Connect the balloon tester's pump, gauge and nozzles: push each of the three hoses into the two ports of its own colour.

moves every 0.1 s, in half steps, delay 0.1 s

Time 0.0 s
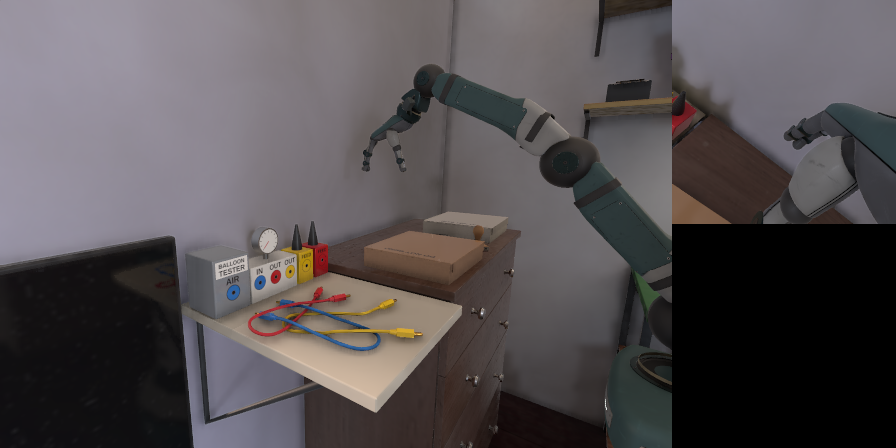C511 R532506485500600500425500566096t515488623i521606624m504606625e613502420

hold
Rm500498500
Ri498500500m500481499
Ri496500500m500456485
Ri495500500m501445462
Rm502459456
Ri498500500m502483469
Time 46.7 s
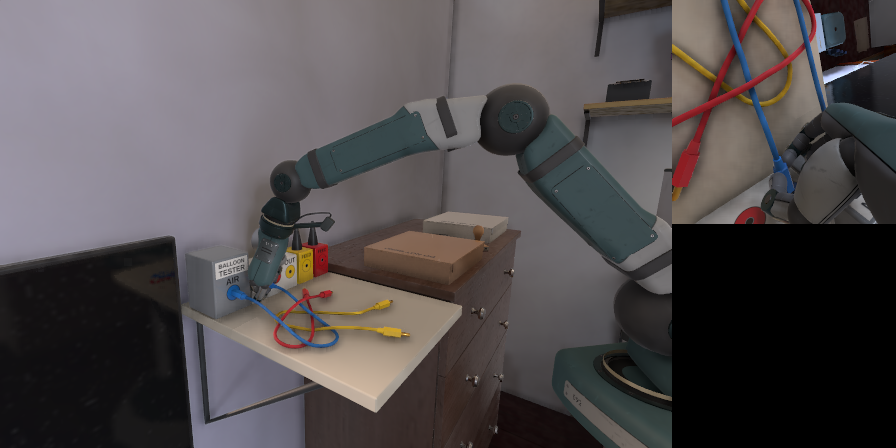C511 R464566419486572568461559429003t519533607i519557608m506545562e561487378

R486500511
R485500513
R488500512
R491498509
hold
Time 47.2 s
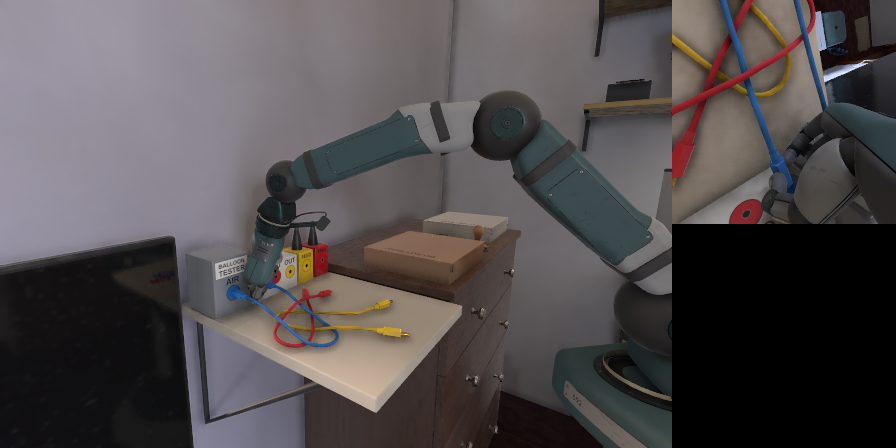C511 R462566421487572568461559429003t519533607i519557608m506545562e559489379

R496500505
hold
hold
hold
hold
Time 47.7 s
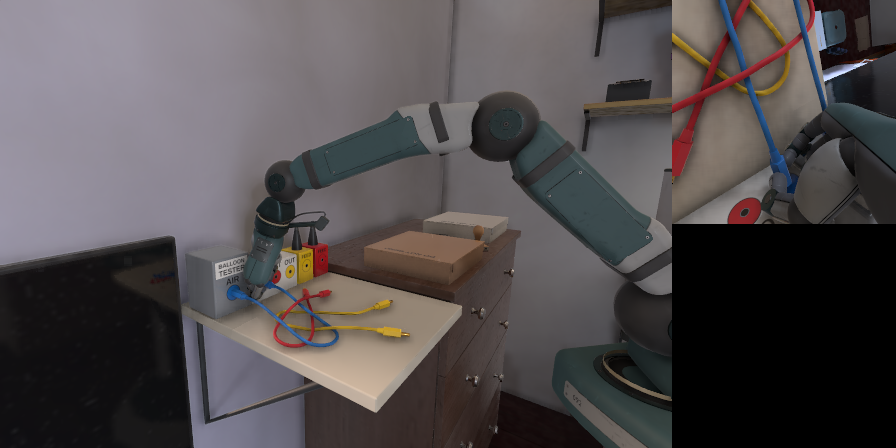C511 R462566421486572568461559430003t519533607i519557608m506545562e558489379

R502500501t499513493i503485490
R506500496500502500500t499506497i501493496
R512500495496508498500t500499500i500501500
R514500494493514496500t501497500i500503500
R518502491489520495500t501495500i500504500
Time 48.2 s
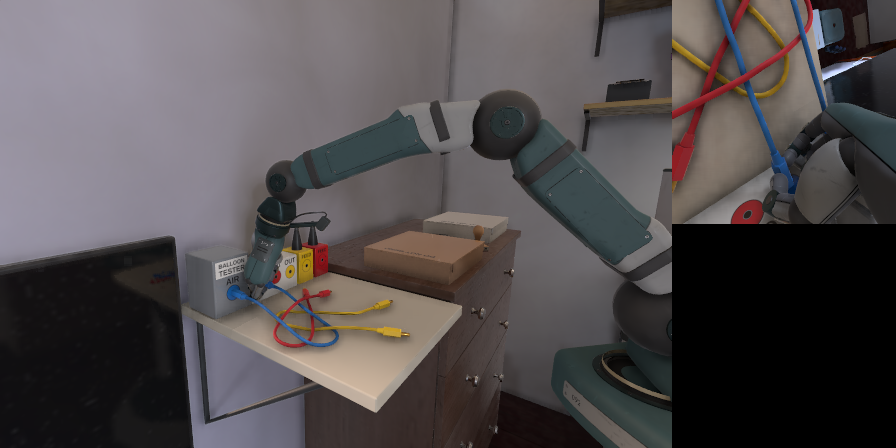C511 R463566421489573567458558430004t518532607i518558608m506545562e559489379

R519502489489524495500
R516502490490522493500t500499500
R511502492492518494500t500501500i500502500m500499502
R507502495t500502500m500498507
Rm500498507
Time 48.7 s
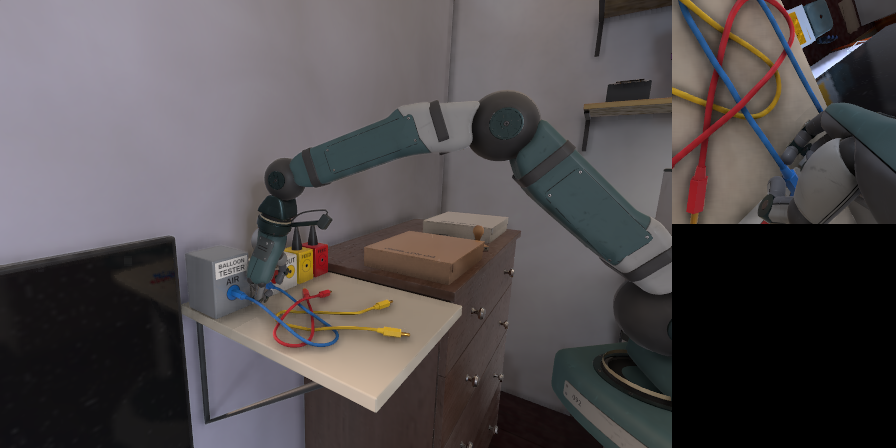C511 R467567418504579562449555434009t518529607i518562608m507545564e559489379

Rt499501499m500499507
Rm500500505
Rt499505500i500494500m500500504
R497500501t500505500
R495500502i500494499
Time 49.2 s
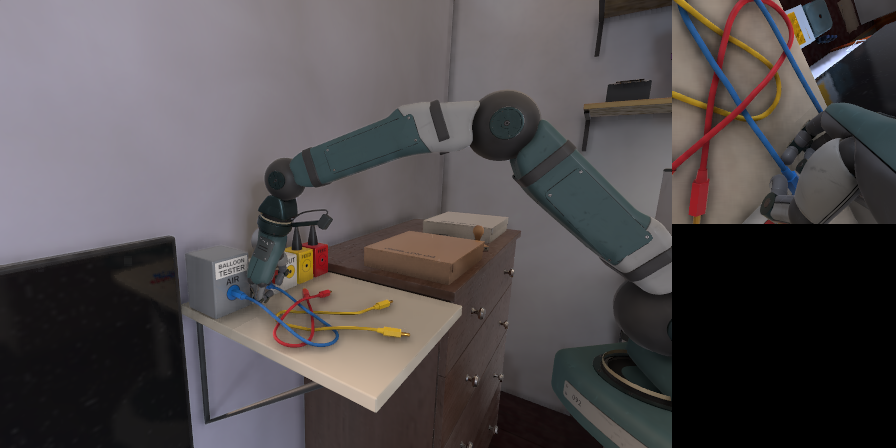C511 R468567418504579562449555434004t517532607i518560608m507543573e559489379

R495500502t500502500i501494500
Ri501495500
R499500502t500500498i500498498
R498500504t501509495i502490494m500501498
R494498508t502516491i503485490m500500497
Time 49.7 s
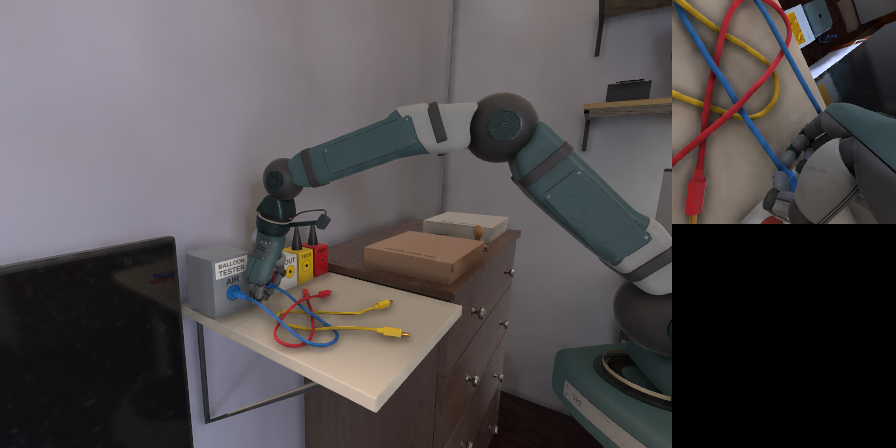C511 R467567418504579562449555434000t518535606i519555608m507543574e558490379

R491496509t502517490i503483489m500500497
R488496512t501516491m500500497
R484496514i503484490m500500497
R482496518m500500497
R481494520m500500497
